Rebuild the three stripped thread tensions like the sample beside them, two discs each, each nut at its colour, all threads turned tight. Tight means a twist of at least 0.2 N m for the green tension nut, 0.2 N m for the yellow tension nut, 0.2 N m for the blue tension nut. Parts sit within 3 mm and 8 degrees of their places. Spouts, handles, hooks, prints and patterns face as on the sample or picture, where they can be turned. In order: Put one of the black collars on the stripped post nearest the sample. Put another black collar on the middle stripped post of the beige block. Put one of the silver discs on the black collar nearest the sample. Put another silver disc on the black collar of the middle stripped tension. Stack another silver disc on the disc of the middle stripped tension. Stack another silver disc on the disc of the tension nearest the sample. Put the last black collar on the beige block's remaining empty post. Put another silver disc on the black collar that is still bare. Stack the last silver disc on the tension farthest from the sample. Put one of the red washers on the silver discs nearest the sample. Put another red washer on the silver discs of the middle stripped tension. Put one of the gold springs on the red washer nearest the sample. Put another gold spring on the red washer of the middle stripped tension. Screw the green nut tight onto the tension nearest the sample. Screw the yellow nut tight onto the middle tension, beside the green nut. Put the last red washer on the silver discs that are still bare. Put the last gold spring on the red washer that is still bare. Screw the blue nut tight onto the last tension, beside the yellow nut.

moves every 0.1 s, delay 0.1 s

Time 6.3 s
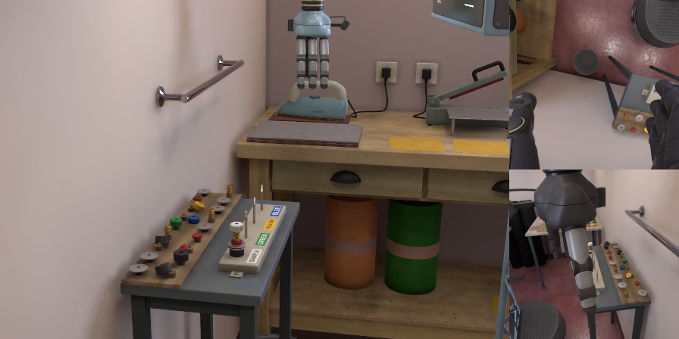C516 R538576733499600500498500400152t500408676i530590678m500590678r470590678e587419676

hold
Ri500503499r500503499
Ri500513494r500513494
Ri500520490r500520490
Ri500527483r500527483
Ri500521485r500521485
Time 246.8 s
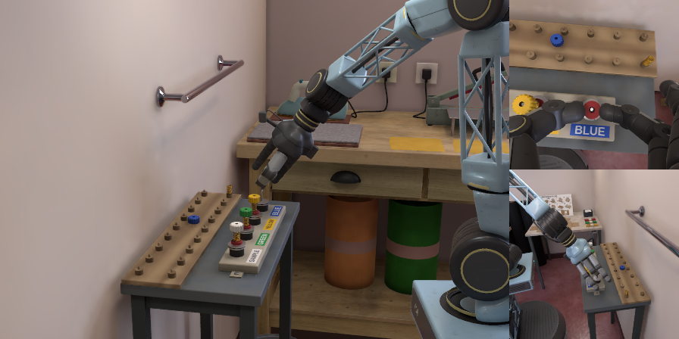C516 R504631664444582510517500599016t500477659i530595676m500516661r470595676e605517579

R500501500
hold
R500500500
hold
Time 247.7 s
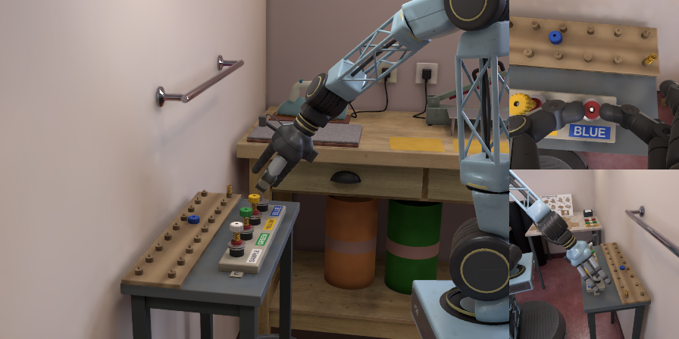C516 R504635664444582510517500599016t500477659i530595676m500516661r470595676e603517580

R501513500
R501511500
R500508500
R500505500
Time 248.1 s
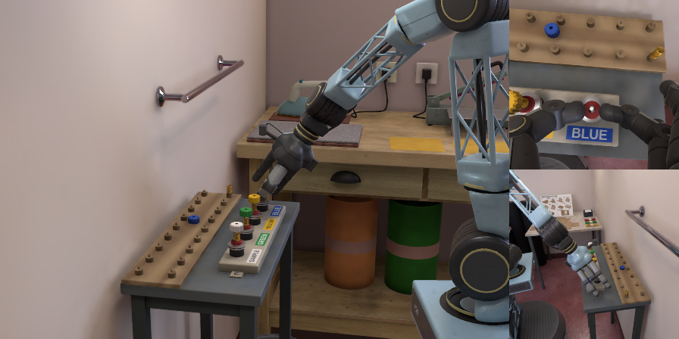C516 R504640664444582510517500599016t500477659i530595676m500516661r470595676e600517582

hold
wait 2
Rt500503499m500495498
R500499499500499500500t500499500m500499500
R500499499500498500500m500501500
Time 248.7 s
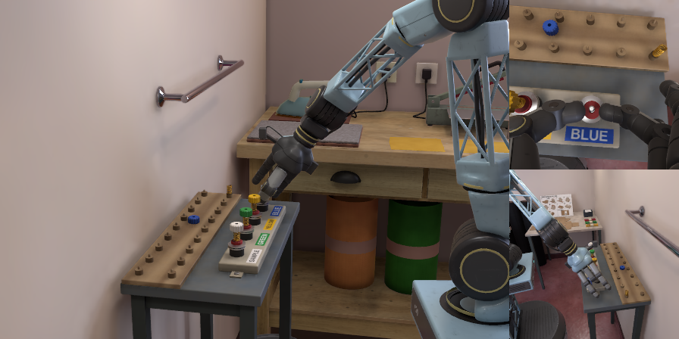C516 R504640664444582510517500599016t500477659i530595676m500516661r470595676e599517582

R500500500500498500500t500499500
R500500501500498500500t500498500m500502500
R500498500t500497500i500512494m500506500r500512494
R500494500500499500500i500520489r500520489
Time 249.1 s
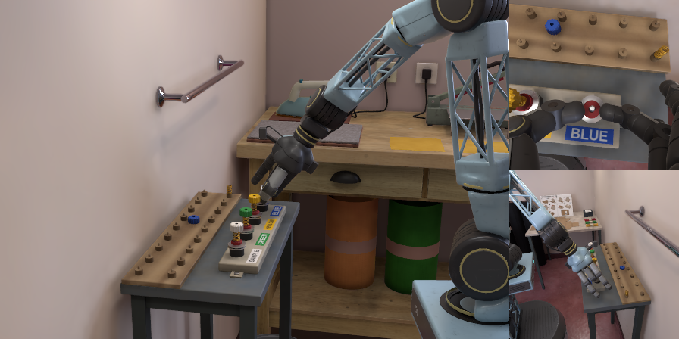C516 R504640664444582508514500599019t500475659i530595675m500518661r470595675e599517582

R500489500t500500499
R500481500i500514491r500514490
R500473500500501500500i500511492r500511491
R500471500500502500500t500501500i500509493m500500499r500509493
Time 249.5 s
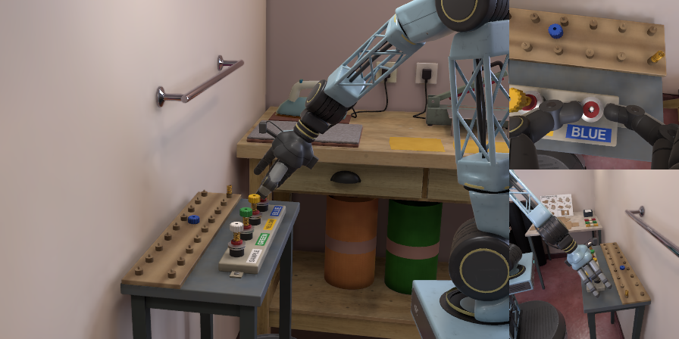C516 R504635664444582508514500599025t500475658i530617663m500522661r470617663e604517580

R500473500500502500500
R500481500499502500500
R499487500i500501499
R499495500500501500500
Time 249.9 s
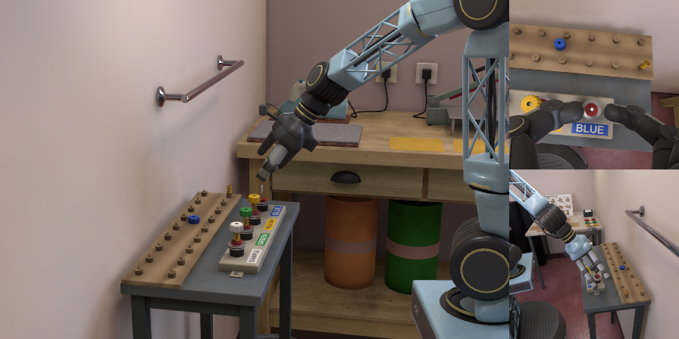C516 R504625664444582509517500599024t500475658i530624657m500522660r470624657e609516578

hold
hold
Ri500502498
hold
Rt500498503m500503503
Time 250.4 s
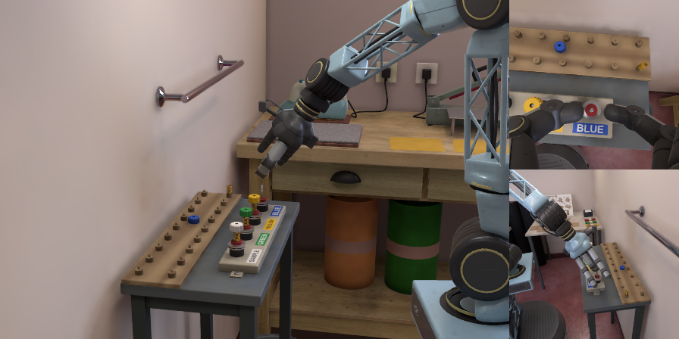C516 R504624664444582510517500598024t500475658i530623659m500522660r470624657e609516578

Rt500484514m500517513
Rt500462520m500542520
Rt500447516m500554515
Rt500449505m500547504
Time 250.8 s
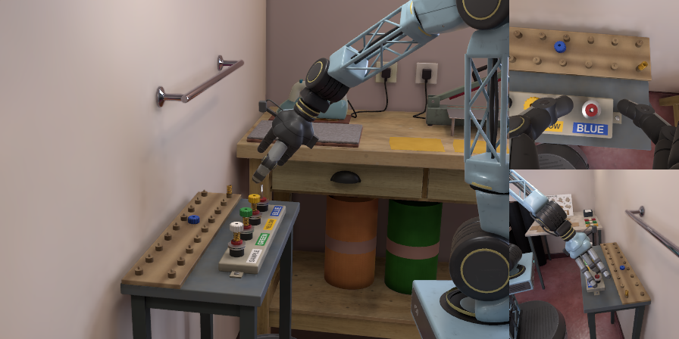C516 R504624664444582510517500598098t500442679i530623659m500563681r470624657e609516578

Rm500528497
Rt500483496
Rt500494498
hold
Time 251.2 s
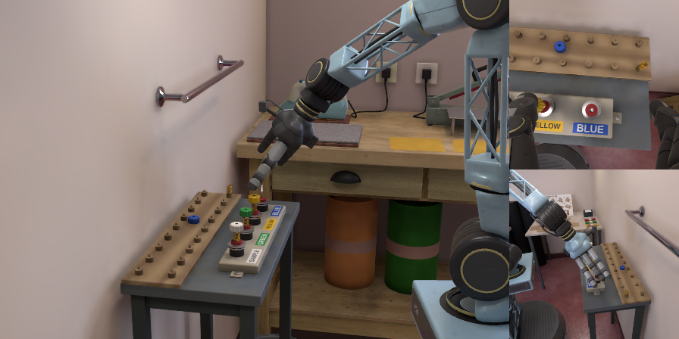C516 R504624664444582510517500598152t500408676i530623659m500590678r470624657e609516578

R500498500t500503499i500502498m500496500
R500496500t500507499m500492500
R499493502t500509499m500490500
R496492506500500499500t500509500m500490500
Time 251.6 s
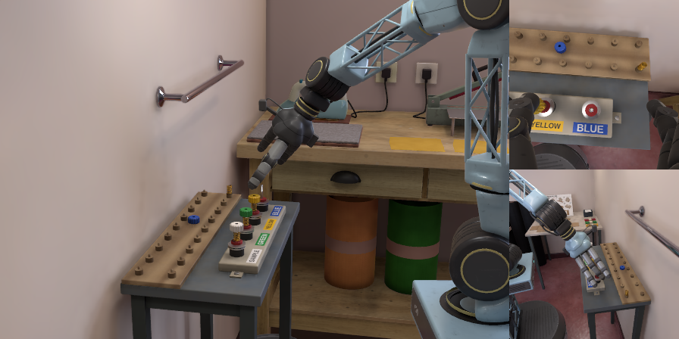C516 R504623664444582510517500598144t500415676i530622659m500582678r470624657e610516578

R493493511500500498500t500510500m500490500
R490496515500500498500t500509500m500490500
R490500517500500498500t500507500m500490500
R490501517501500498500t500506500m500490500
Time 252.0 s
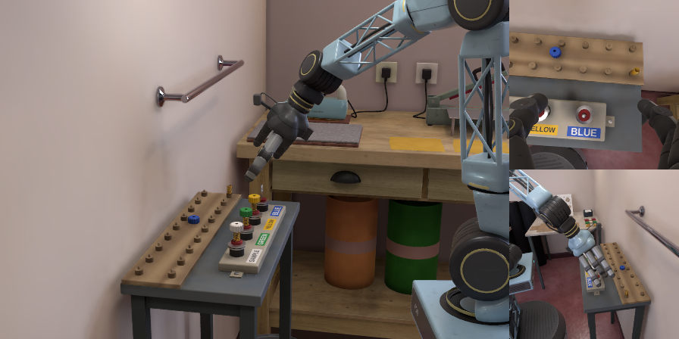C516 R500621669446584509517500599120t500425676i530622660m500569678r470624657e603517580

R489502517501500498500t500506500m500489500
R489502516501500497500t500507500m500489500
R489503517t500508499m500489500
R490503517500500498500t500509499m500489500
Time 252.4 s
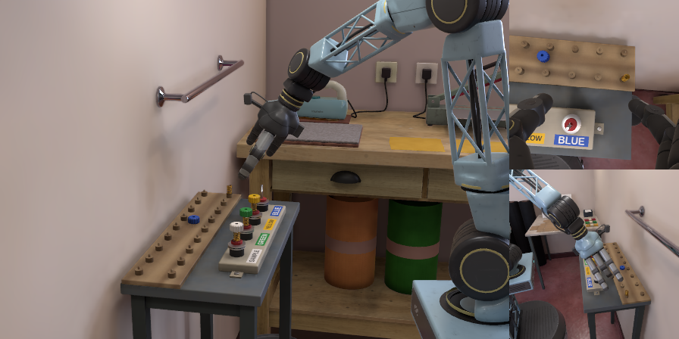C516 R496622676449586510517498599099t500433676i530622660m500555678r470624657e594518584

R490504516500500498500t500509500m500489500
R489505516501500498500t500509500m500488500
R490505516501500498500t500509500m500488500
R491506516501500498500t500509500m500488500
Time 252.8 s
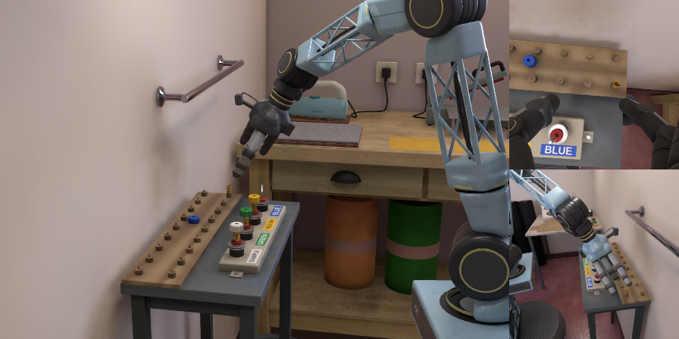C516 R492624683452587510517498599075t500443676i530622660m500541678r470624657e586520587

R490507516500500498500t500509500m500489500
R490507515500501498500t500510500m500494500
R490508515501501498500t500511500m500495500
R491509515501500498500t500512500m500495500
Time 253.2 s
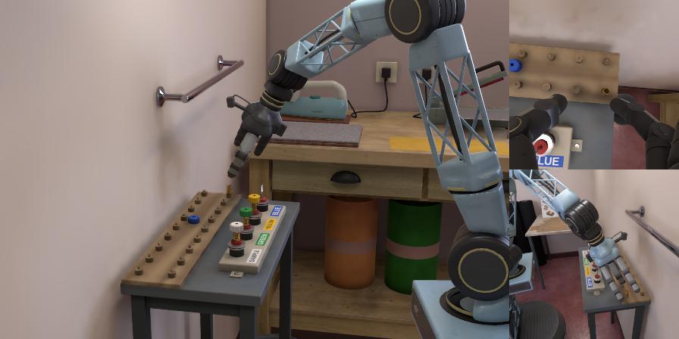C516 R488627689455589511517497598054t500454676i530622660m500531678r470624657e577523591

R491511514501500498500t500512500m500496500
R492513513500500498500t500512500
R494514509t500502499m500496499
R496514506t500503499i500500499m500492498r500496504
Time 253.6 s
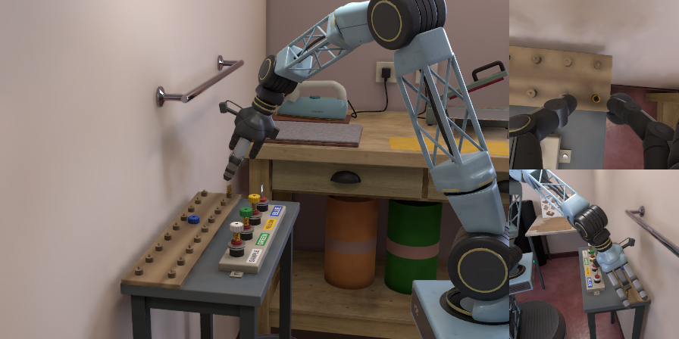C516 R485632694457590511517496599038t500466676i530622660m500527678r470624657e570526596

R498512503501500500500t500503500i500503497m500501500r500501500
R499508501t500501500m500501500r500501499
R500504500t500504499i500503497m500498499r500499500
R500502500t500502500i500504496m500502500r500501499
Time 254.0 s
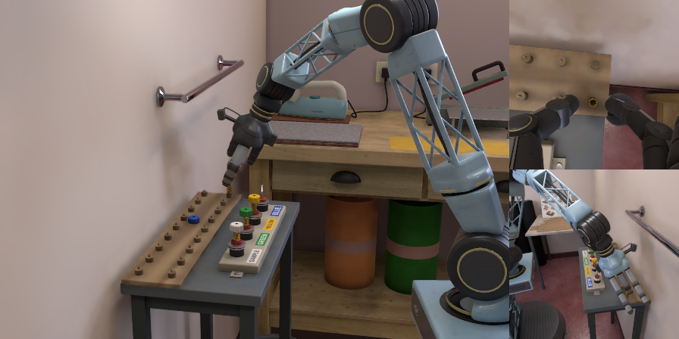C516 R484636695457590511517495598034t500468675i530620661m500525677r470622660e568527597

Rt500501500m500500501
Rt500503499i500503497m500497499r500503498
Rt500506499i500499501m500491498r500497502
R500500500t500500501i500506495m500500501r500503497
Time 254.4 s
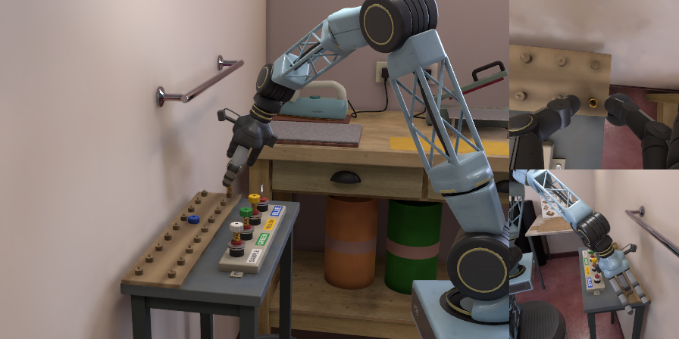C516 R484636695457590512517495598027t500471675i530618663m500521676r470621660e568527597

R500506500t500502501m500500502
R500512500t500503501m500499502e492503501
R500516500m500496500e491504502
R500515499t500505500m500495500
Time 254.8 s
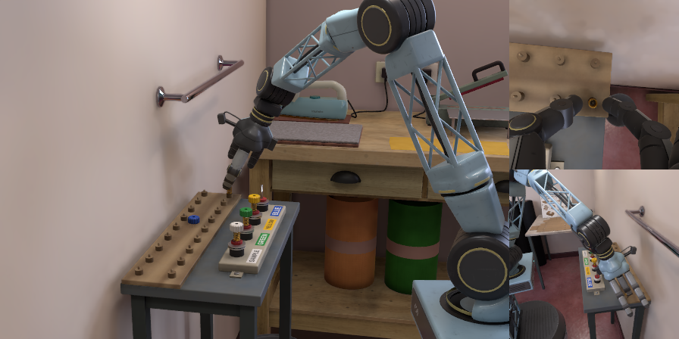C516 R484640695457590511517495598023t500474676i530624657m500520678r470625657e566528597

R500510500t500505500m500495500
R500505500t500505500m500495500
Rt500505500m500495500
Rt500505500m500495500
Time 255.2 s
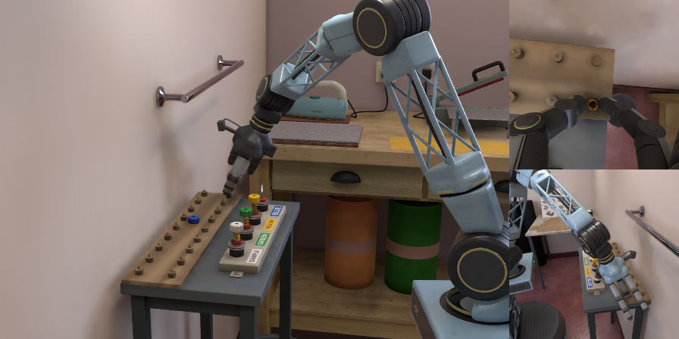C516 R484643695457590512517495598013t500479676i530624657m500515678r470625657e565529598

R500500500t500501500m500498499
Rt500503499i500498501m500493497r500497503
Rt500505498i500493506m500490496r500493506
Ri500490508m500491496
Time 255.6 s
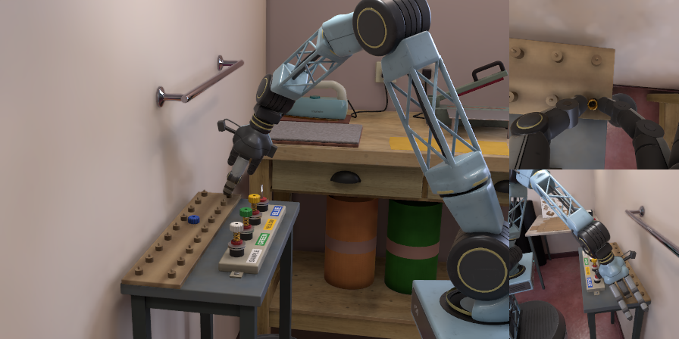C516 R484643695457590512517495598010t500480676i530619662m500513678r470622659e565529598

Rt500506498i500492506m500491497r500492506
Ri500495504r500492506
Ri500498501m500491497r500492506
Rr500492505
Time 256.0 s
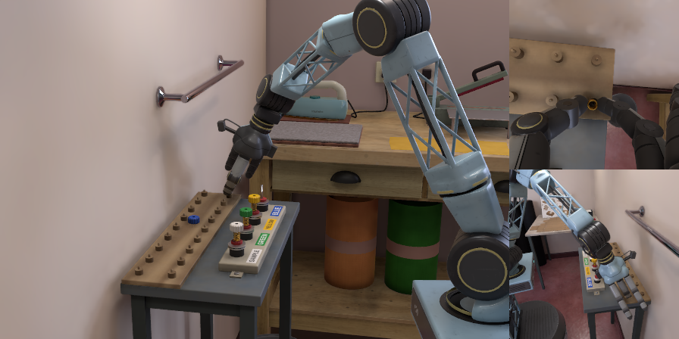C516 R484643695457590512517495598010t500480676i530609670m500513678r470612667e565529598

Ri500499501r500492505
R500496500i500495503r500492505
R500490500r500492505
R503479495i500497501r500494503
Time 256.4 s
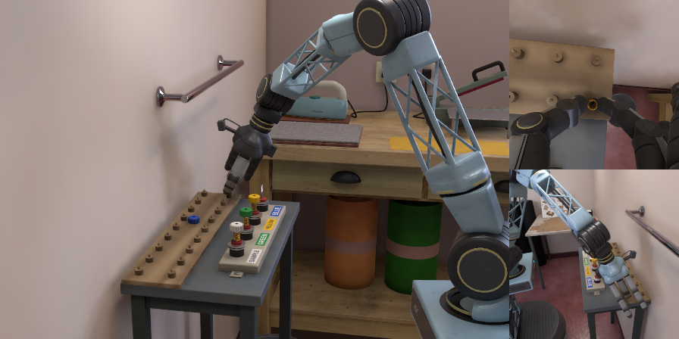C516 R484641695457590511517495598010t500480676i530605672m500513678r470602673e566528598

R509468487i500497501
R517464476499500501500i500496502r500498501
R524469466499500502500i500494503r500497501
R528477459498500502500
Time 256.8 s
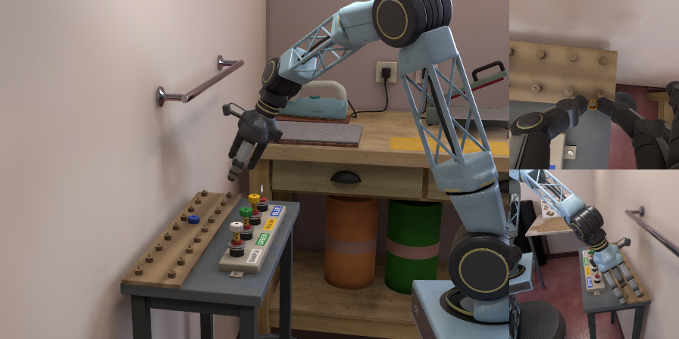C516 R490629687456589511517496598010t500480676i530600674m500513678r470598675e579522590

R531482455498500502500
R530488456498500502500i500497501r500498501
R527493460498500502500
R521498468
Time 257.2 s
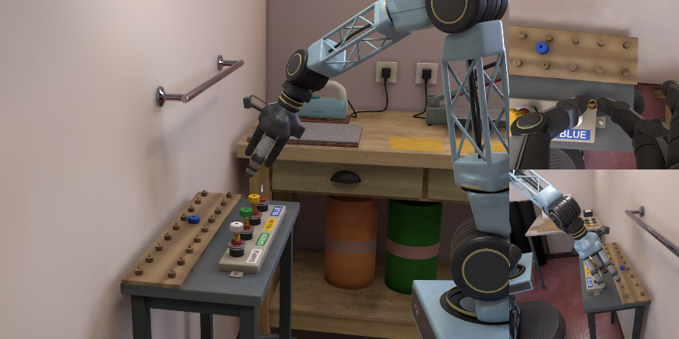C516 R502623669452587510518499598010t500480676i530596676m500513678r470595676e602517580

R513502480499500501500
R507504490
R502503496
hold
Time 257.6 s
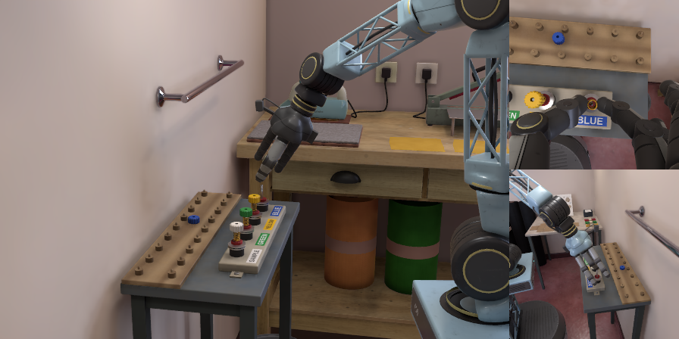C516 R505624663451587509518499598010t500480676i530595676m500513678r470594677e609516578

hold
hold
R500502500
R499504501
R499505501
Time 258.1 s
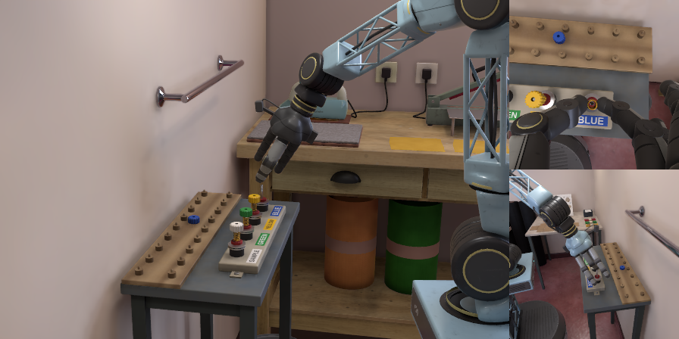C516 R505624663452587509518500598010t500480676i530595676m500513678r470594677e608516578

R499505500
R500505500
R500504500
R500504500
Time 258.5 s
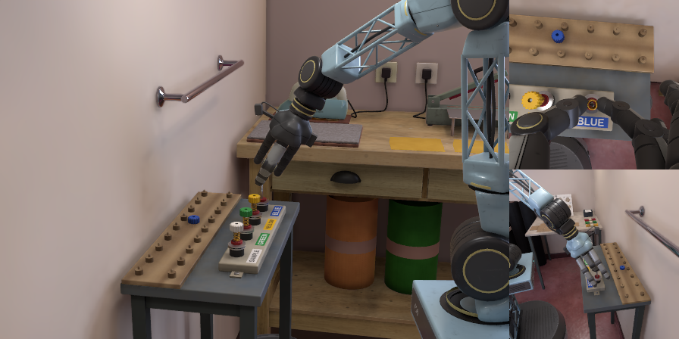C516 R505627664452587509517500598010t500480676i530595676m500513678r470594677e607516579

hold
R500502500
hold
R500500500
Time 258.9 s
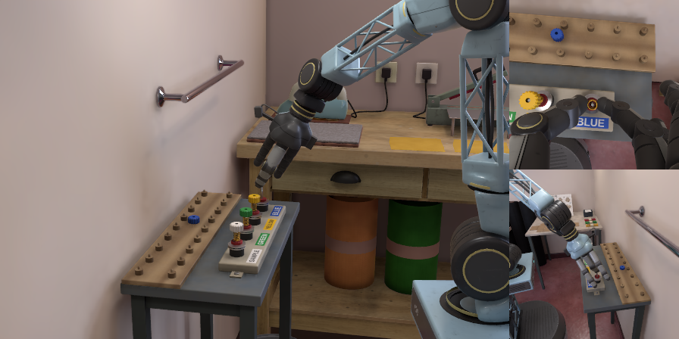C516 R505628663452587509518500598010t500480676i530595676m500513678r470594677e606516579

hold
hold
R500506500
R500511500
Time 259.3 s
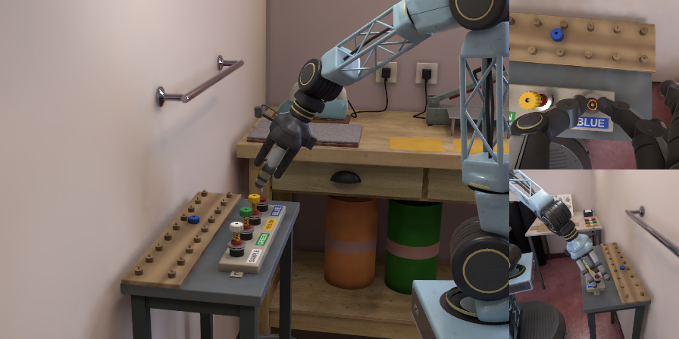C516 R505628663452587509518500598010t500480676i530595676m500513678r470594677e606516579

R500515500
R500514500
R501512500
R500508500
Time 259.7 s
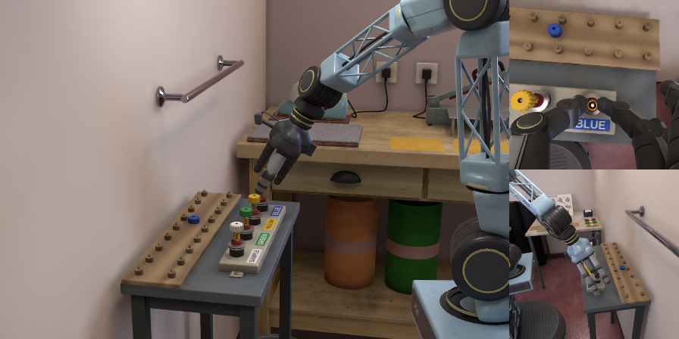C516 R505633663452587509517500598009t500480676i530595676m500513678r470594677e603517580

R500503500
R500501500
hold
hold
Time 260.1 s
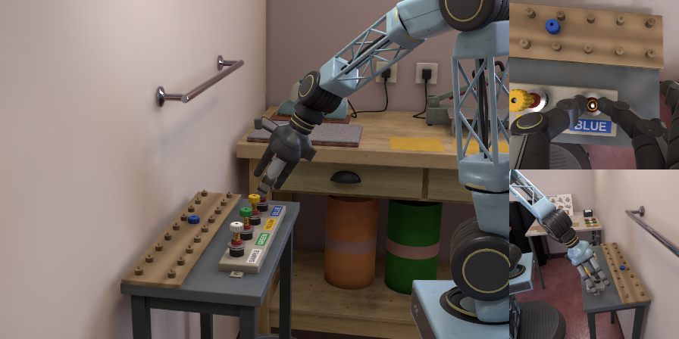C516 R505635663452587509518500598009t500480676i530595676m500513678r470594677e602517580

hold
R500500500500499500500t500503499m500496499
Rt500501500m500499500
R500500500500498500500t500499500m500501500
